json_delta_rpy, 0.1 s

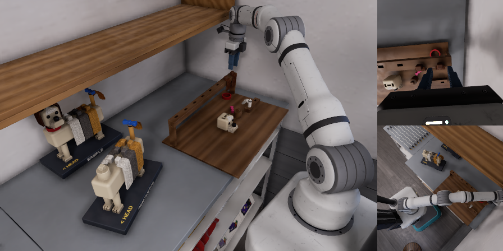R 668 -395 175, 4 0 -100, 17 -99 0, 35. Base. Camera -21 564 699, 58 -56 -60, -71 -71 -2

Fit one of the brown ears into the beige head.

{"arm": {"position": {"x": 0.5, "y": 0.1, "z": -7.1}, "rotation": {"roll": 0.1, "pitch": -0.2, "yaw": 0.0}, "grip": 0.27}}
